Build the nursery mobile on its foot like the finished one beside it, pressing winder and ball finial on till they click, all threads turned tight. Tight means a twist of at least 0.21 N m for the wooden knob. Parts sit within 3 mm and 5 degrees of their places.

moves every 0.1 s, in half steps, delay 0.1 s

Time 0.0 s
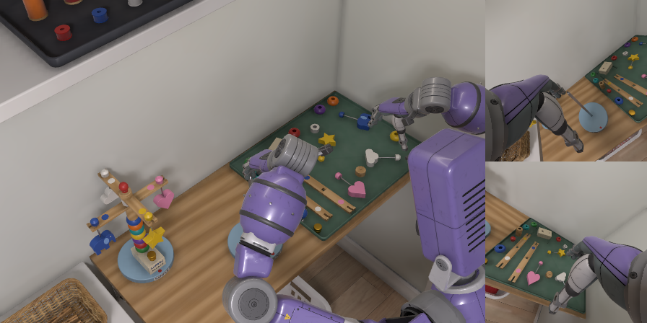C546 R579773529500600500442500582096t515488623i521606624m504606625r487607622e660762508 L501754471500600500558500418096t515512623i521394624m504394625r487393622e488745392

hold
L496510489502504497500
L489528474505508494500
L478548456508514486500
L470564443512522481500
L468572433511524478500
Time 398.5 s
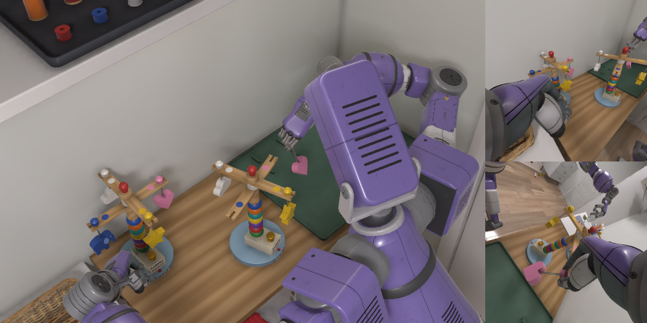C546 R513772523469593520447500415007t515530625i515560626m506544568r490541560e611743536 L432770421547587518535500407000t521456581i518453624m506456574r490460566e465746336

R462490472502494505500
R476500471
R486502478
R492502488
hold
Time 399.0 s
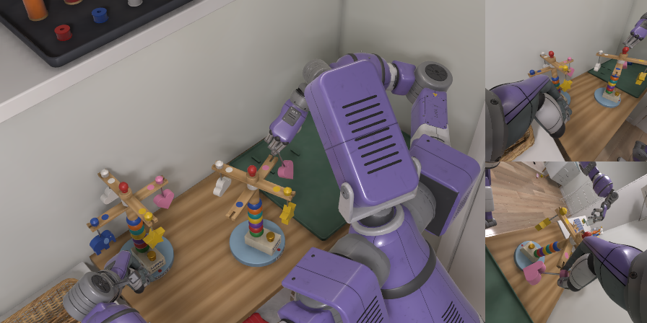C546 R505770517465592520450500414007t515530625i515560626m506544568r490541560e603741539 L432770421547587518536500407000t521456581i518453624m506456574r490460566e465746336

hold
R501500498
hold
R500500500502500501500
hold
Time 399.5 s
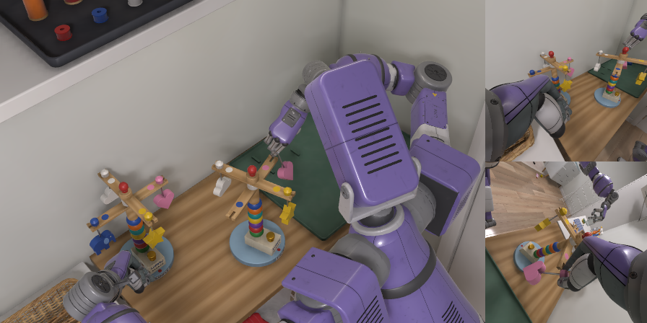C546 R505771516465592520450500414007t515530625i515560626m506544568r490541560e602741539 L432770421547587518536500407000t521456581i518453624m506456574r490460566e465746336

hold
R501500498504502511500
R502502496510502522500
R504504495516504529500
R505504494516504529500
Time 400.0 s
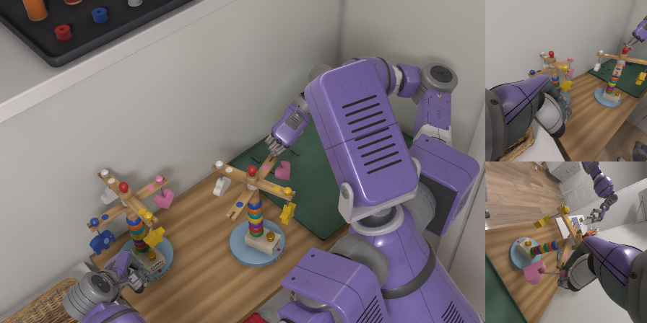C546 R505771516456586526449499414007t516530625i515560626m506544568r490541560e606742538 L432770421547587518536500407000t521456581i518453624m506456574r490460566e465746336

R503502493514502528500
R502502495513502525500
R502502496510502517500
R501502498505500509500
R500502500503500503500
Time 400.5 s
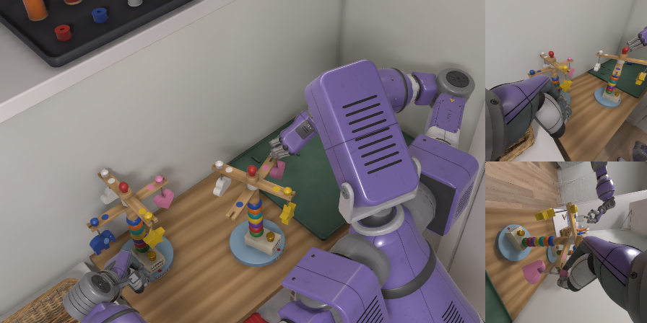C546 R505771515440572536447498415007t516530625i515560626m506544568r490541560e616744535 L432770421547587518536500407000t521456581i518453624m506456574r490460566e465746336

R500500500
hold
hold
R500500500
hold
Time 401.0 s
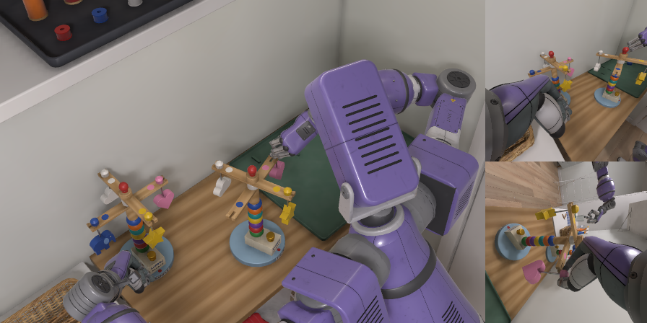C546 R505771515440571537447498415007t516530625i515560626m506544568r490541560e617744534 L432770421547587518536500407000t521456581i518453624m506456574r490460566e465746336

hold
R498502495500500504500
R495502491501500507500
R494502489
R493500490499500502500
R495500491499500502500
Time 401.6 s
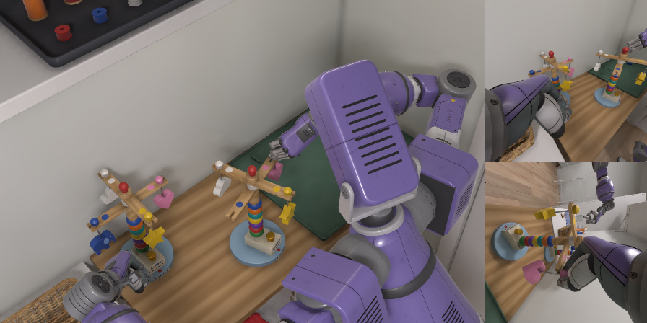C546 R504771514437569537447497415007t516530625i515560626m506544568r490541560e617745534 L432770421547587518536500407000t521456581i518453624m506456574r490460566e465746336

R496500494
R498500495
hold
hold
hold
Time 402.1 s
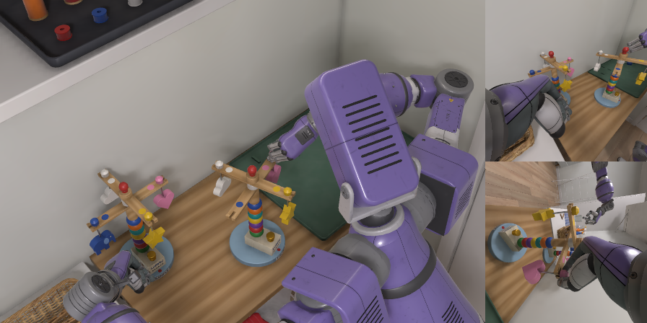C546 R503771512437568537447497415007t516530625i515560626m506544568r490541560e616745535 L432770421547587518536500407000t521456581i518453624m506456574r490460566e465746336

hold
R495502491
R491502485501498498500
R493502486
R497500492
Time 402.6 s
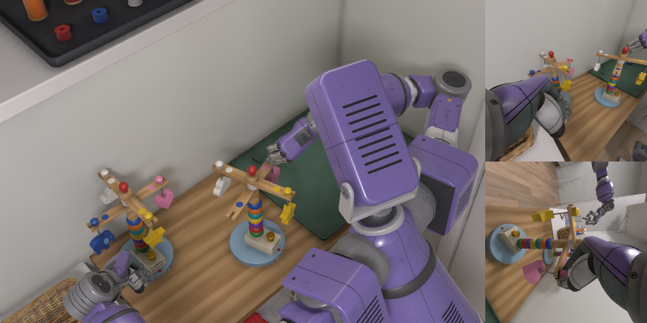C546 R502771511437568537447497415007t516530625i515560626m506544568r490541560e614745536 L432770421547587518536500407000t521456581i518453624m506456574r490460566e465746336

R500502496
hold
R501500498
hold
hold
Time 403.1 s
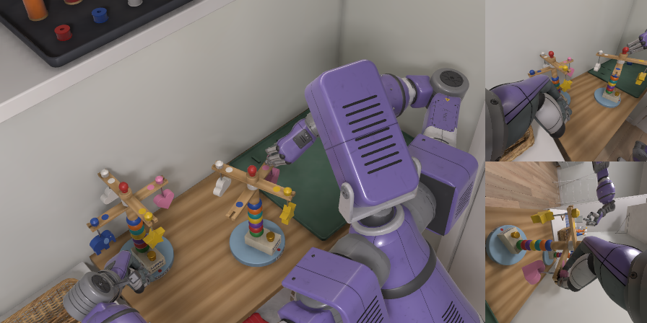C546 R502772509437569537448497415007t515530625i515560626m506544568r490541560e613745536 L432770421547587518536500407000t521456581i518453624m506456574r490460566e465746336

hold
Rt501504499i500497499
Rt499500500i500499500
Rt500499500i500501500
Rt500498500i500501500
Rt501498500i500502500
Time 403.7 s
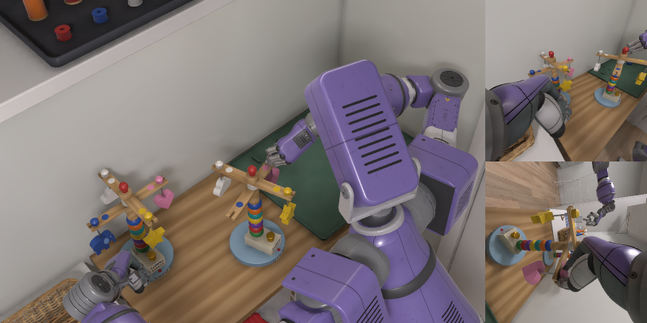C546 R502771509437569537448497415008t515529625i515561627m506544568r490541560e613745536 L432770421547587518536500407000t521456581i518453624m506456574r490460566e465746336

Rt500497500i499503500
Rt500492499i499509499m500500502r500500502
Ri500509499r500499504
Rt500496499m500500502r500499505
Rt500501500i500502500m500500502
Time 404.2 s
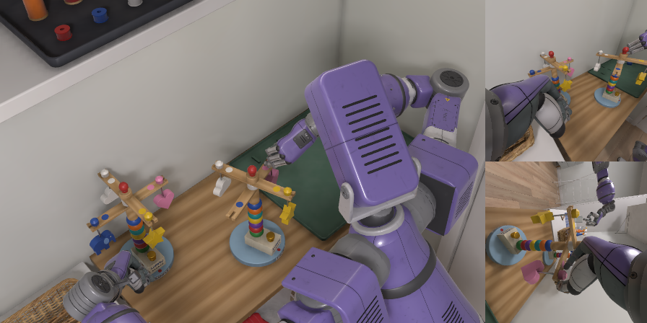C546 R502771509437569537448497415019t515522624i515569626m506543569r490541562e613745536 L432770421547587518536500407000t521456581i518453624m506456574r490460566e465746336

R509492495m500500502r500500502
R525474487m500500502
R516456503500502500500m500500502
R480446539500504500500m500500502
R456452570497510497500m500500502e460482515
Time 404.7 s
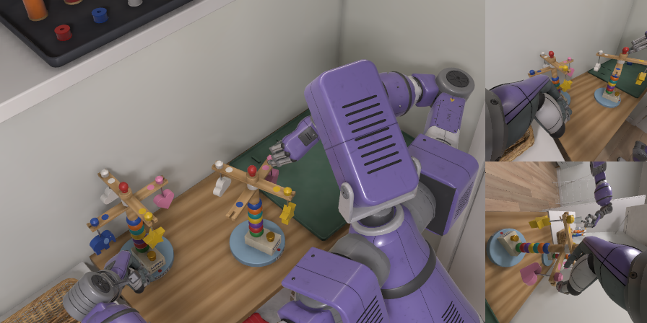C546 R505766509437568537447497415020t515522624i515571626m506543572r490540566e616744535 L432770421547587518535500407000t521456581i518453624m506456574r490460566e465746336

R454466583496520494500
R470480581496530494500
R489492574496536494500
R504502565494538493500
R510510557494540493500
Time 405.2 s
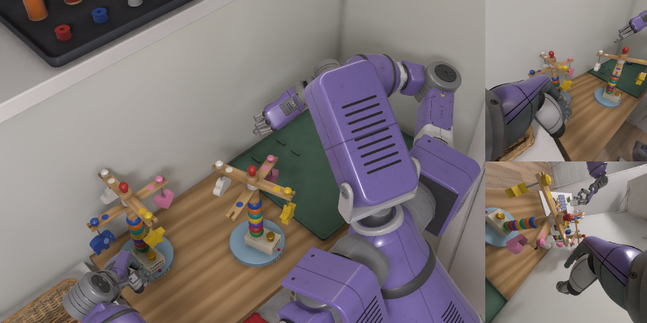C546 R497759528449573546431497427019t515522624i515571626m507543574r490540566e607741538 L432770421547587518536500407000t521456581i518453624m506456574r490460566e465746336

R515516549494538495500
R519518546492538494500
R522520543492538494500
R526522540492538494500
R529524539493538497500
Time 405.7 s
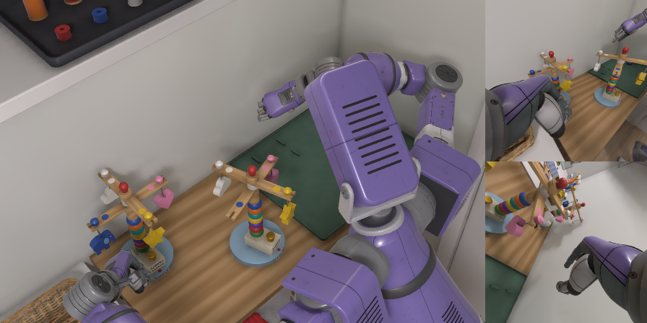C546 R502763542471579554411498455019t515522624i515571626m507543574r490540566e608741537 L432770421547587518536500407000t521456581i518453624m506456574r490460566e465746336

R529524539493538497500
R527524538490538498500
R526524540490540498500
R527524538490538498500
R527524538492536499500
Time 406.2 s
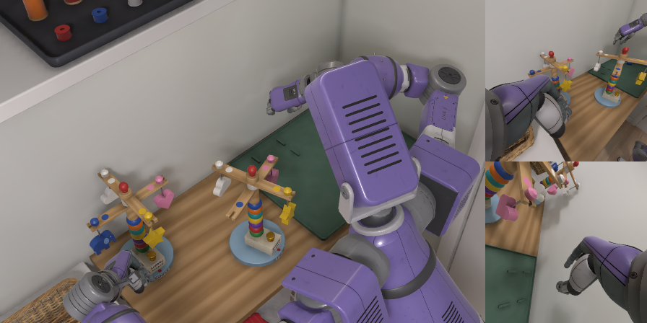C546 R511770553492584554401498490019t515522624i515571626m507543574r490540566e611742537 L432770421547587518536500407000t521456581i518453624m506456574r490460566e465746336

R529524539491538500500
R530524542491538500500
R528524541491538500500
R529524539490538502500e503498499
R529524539490538502500
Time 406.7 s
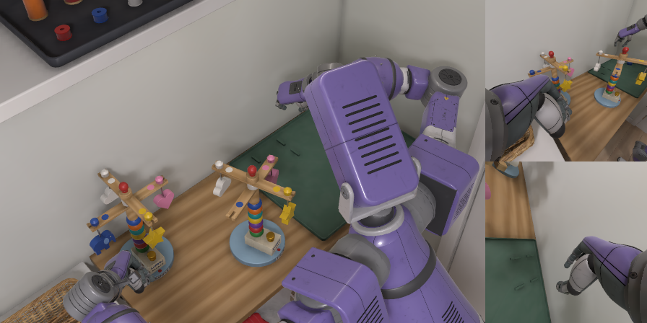C546 R518775562508588547402498520019t515522624i515571626m507543574r490540566e612744536 L432770421547587518536500407000t521456581i518453624m506456574r490460566e465746336

R529522539492538503500
R530526542492538503500
R530524542491538505500
R530524540491538505500
R530524540493538506500
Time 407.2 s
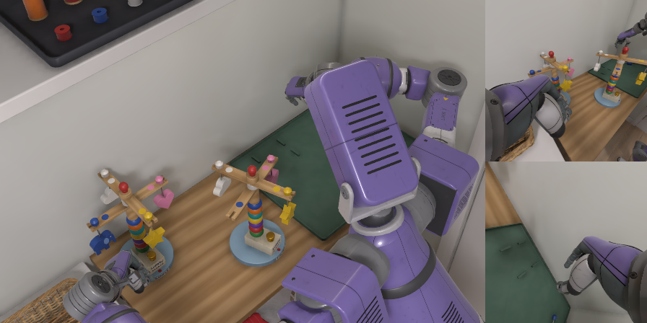C546 R526782572520592534415499553019t515522624i515571626m507543574r490540566e612745536 L432770421547587518536500407000t521456581i518453624m506456574r490460566e465746336

R530524542493536506500
R531526543492538507500
R531524543494538508500
R530524540495538506500
R532524541495538506500
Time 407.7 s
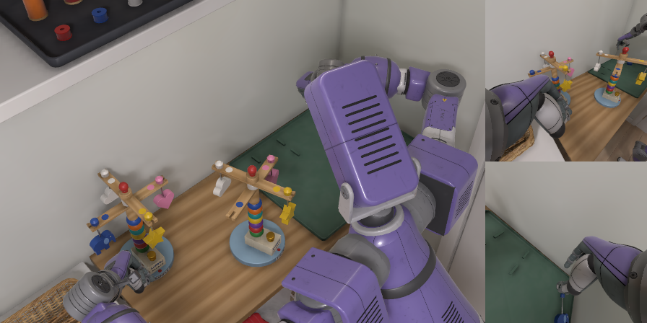C546 R535789583523596518441499581019t515522624i515571626m507543574r490540566e612746536 L432770421547587518536500407000t521456581i518453624m506456574r490460566e465746336

R531524538496538509500
R532524541496538509500
R532524541498538510500e495498502
R530524540499538508500
R532524541499538508500
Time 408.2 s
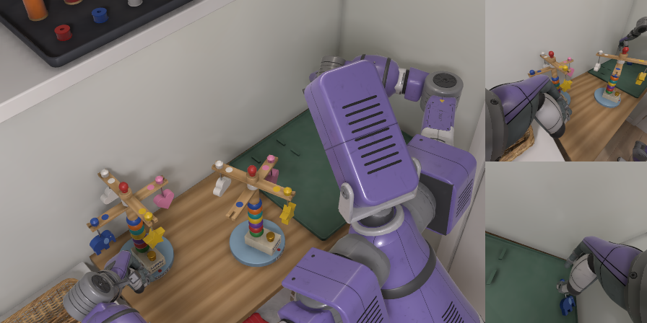C546 R544796593520598506473500596019t515522624i515571626m507543574r490540566e611747537 L432770421547587518536500407000t521456581i518453624m506456574r490460566e465746336

R533526539498538510500
R533524539500538511500
R533524539502538510500
R533526539502538510500
R531524538502538510500
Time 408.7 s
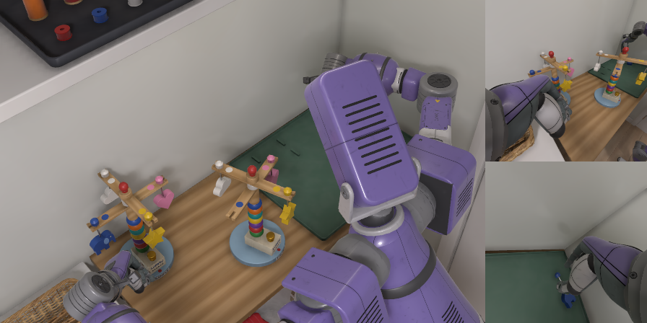C546 R552803604511599499508500600019t515522624i515571626m507543574r490540566e608749537 L432770421547587518536500407000t521456581i518453624m506456574r490460566e465746336

R531524538502536510500
R531524538503536508500
R530524535503534508500
R524518529504530506500
R516512518503520503500
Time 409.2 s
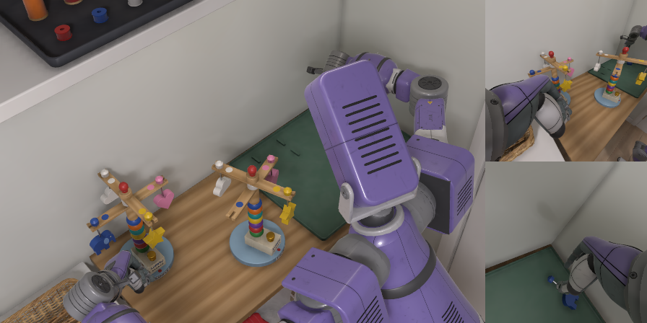C546 R560808612503600498538500593019t515522624i515571626m507543574r490540566e604752539 L432770421547587518536500407000t521456581i518453624m506456574r490460566e465746336

R509506509502510501500
R505502504502504501500
hold
hold
hold
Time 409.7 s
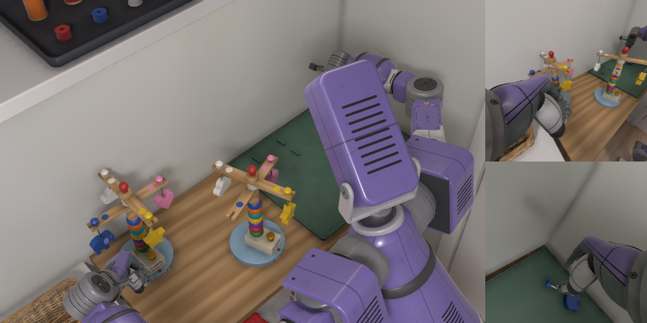C546 R563811616500600500550500587019t515522624i515571626m507543574r490540566e602753539 L432770421547587518536500407000t521456581i518453624m506456574r490460566e465746336

hold
R500524500
R500550500
R500570500e487518501
R502574501
R500564500
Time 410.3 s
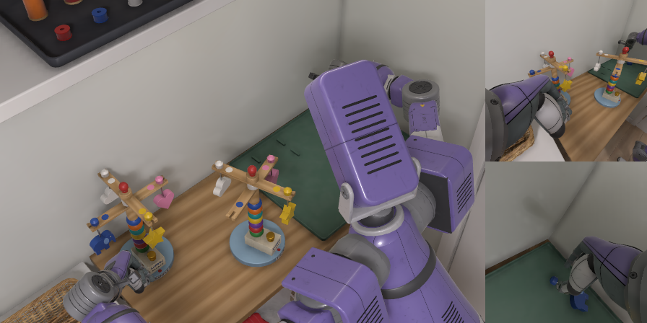C546 R563822616500600500550500587019t515522624i515571626m507543574r490540566e600755539 L432770421547587518536500407000t521456581i518453624m506456574r490460566e465746336

R500552500
R500532500
R500520500
hold
R500504500
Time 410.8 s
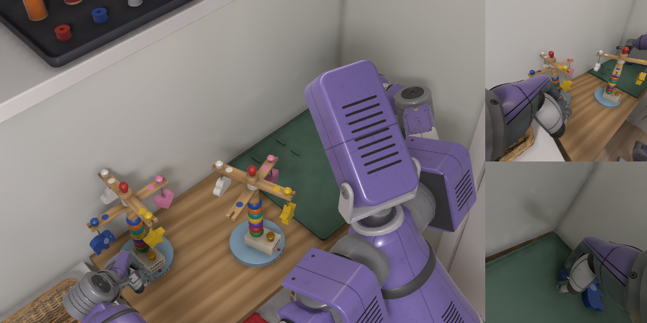C546 R563832616500600500550500587019t515522624i515571626m507543574r490540566e597760539 L432770421547587518536500407000t521456581i518453624m506456574r490460566e465746336

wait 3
Rt500505500i500494500
hold
Rt500505500i500493500
Rt500504500i501493500
Rt500504500i501493500
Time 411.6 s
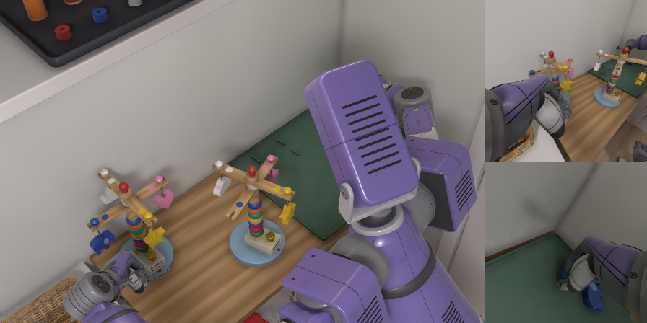C546 R563832616500600500550500587012t515527624i515566626m507543574r490540566e597760539 L432770421547587518536500407000t521456581i518453624m506456574r490460566e465746336

Rt500504500i501492499
Rt500499500
Rt500504499i500494498
Rt501509497i501491497m500500498r500500498
Rt501514496i502489496m500500497r500500497
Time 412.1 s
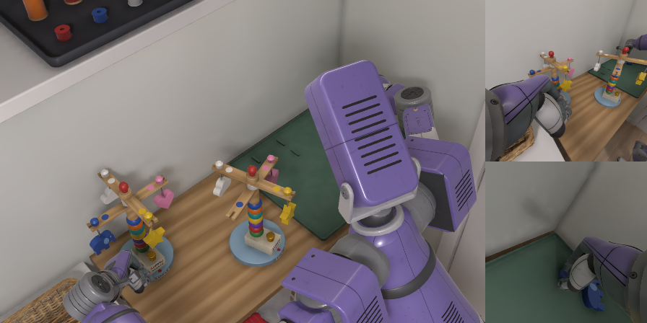C546 R563832616500600500550500587008t515528625i516560626m507543574r490540566e597760539 L432770421547587518536500407000t521456581i518453624m506456574r490460566e465746336

R499498493500502500500m500500497
R497496481500504500500m500500497r500500497
R498496466500506500500m500500497r500500497
R497496453500508500500m500500497
R494498440499510502500m500500497r500501497
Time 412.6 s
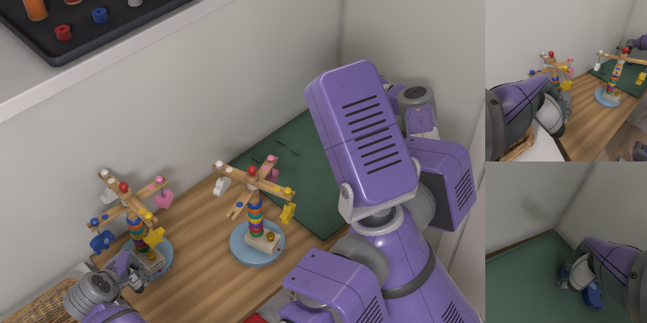C546 R563831612500600500552500586006t515530624i516560625m507544570r490540561e599759539 L432770421547587518536500407000t521456581i518453624m506456574r490460566e465746336

R492500431499510502500
R490500423500512500500t502512497m500500497r500501497
R490500419498512499500
R490500419498512499500m500500497r500501498e514490498
R489500421498512499500
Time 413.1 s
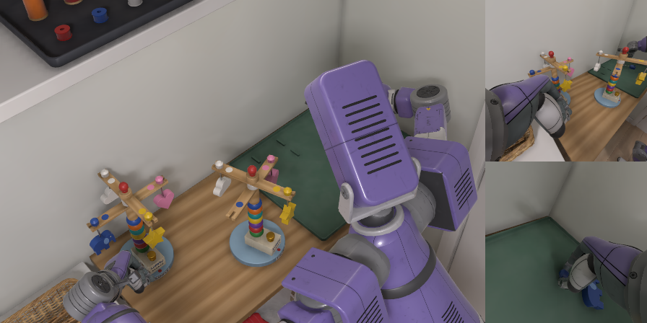C546 R560831594500600501560500580006t515530624i516560625m507544565r490541557e607758537 L432770421547587518536500407000t521456581i518453624m506456574r490460566e465746336

R489500421498514499500
R490502419498514499500m500501499r500501499
R490500419500512500500
R490500419498512499500
R490500423497512501500
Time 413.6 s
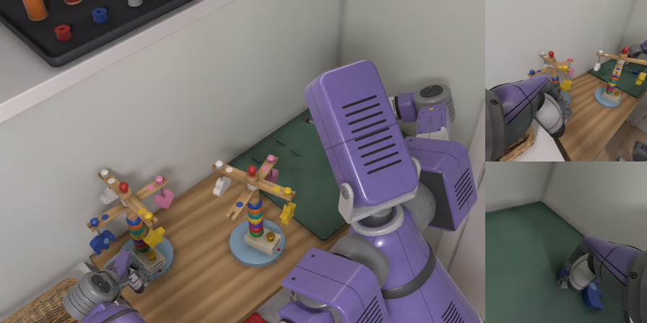C546 R558831575500600501568499573007t515530624i516560626m507544563r490543556e609757536 L432770421547587518535500407000t521456581i518453624m506456574r490460566e465746337

R491500428497512501500
R492502435498510499500
R493504447498508499500
R495504463500506500500
R496504474500504500500
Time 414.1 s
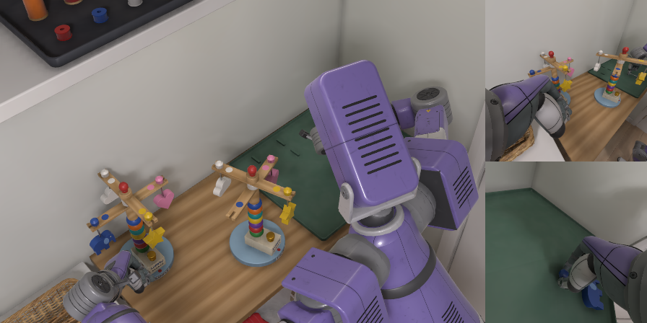C546 R555831555500600500575500566007t515530624i516560626m507545563r490543555e607760537 L432770421547587518535500407000t521456581i518453624m506456574r490460566e465746337

R498504486498502499500
R499502493
hold
hold
hold
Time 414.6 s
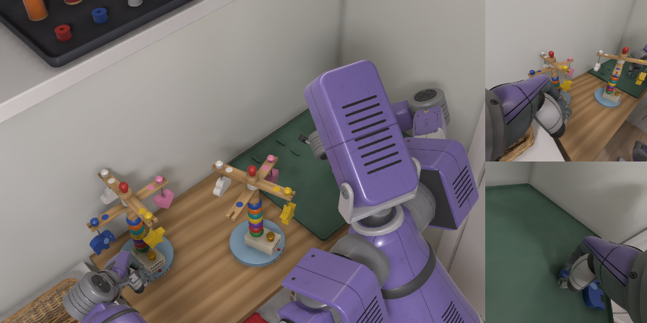C546 R555832551500600500576500564007t515530624i516560626m507545563r490543555e606761537 L432770421547587518536500407000t521456581i518453624m506456574r490460566e465746336

Rt501506499i501494499
Rt499500500i500499500
Rt500499500i500501500
Rt500499500i500502500
Rt501498500i500502500
Rt500498500i499503500
Rt500493500i499511500m500500503r500498504
Rt500495500m500499504r500499505
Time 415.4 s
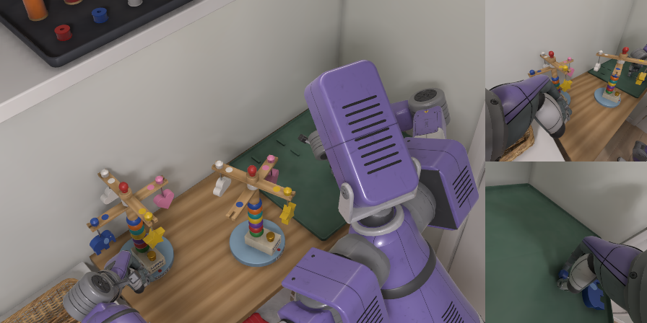C546 R555832551500600500576500564011t515527624i516562626m507545563r490543555e606761537 L432770421547587518536500407000t521456581i518453624m506456574r490460566e465746336

Rt500497500i500507499m500499508r500499505
Rm500499507r500499506
Ri500499500m499500506r500499505
Rr500499504
R500486500m500500502e501488503
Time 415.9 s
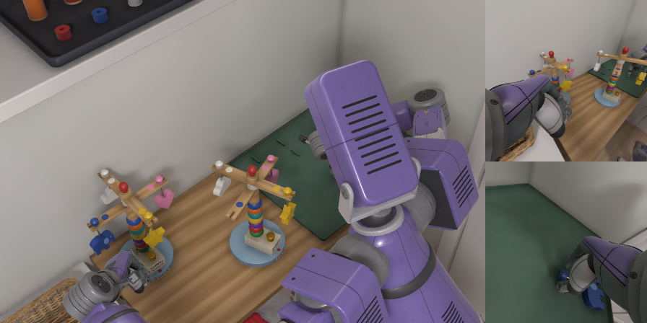C546 R555832551500600500576500564020t515522624i515572625m507543572r490541564e606761537 L432770421547587518536500407000t521456581i518453624m506456574r490460566e465746336

R500462500500498500500
R499444506502490501500r500500501
R501442513503478503500
R502448521505468504500
R501458522505462504500
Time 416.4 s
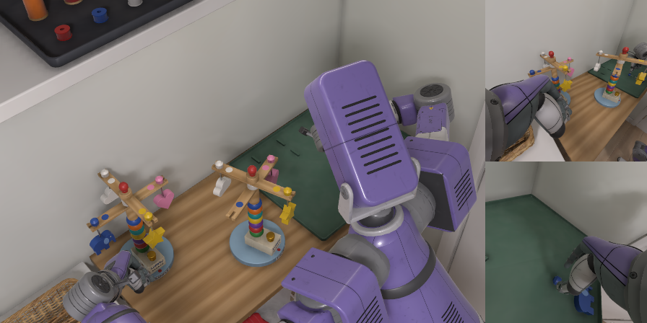C546 R555822553499600501571500570020t515522624i515571626m507543574r490540566e609756536 L432770421547587518535500407000t521456581i518453624m506456574r490460566e465746337

R499466522503462503500
R499468522502462505500
R501468522504460506500
R501470522504460506500
R499472522503462508500
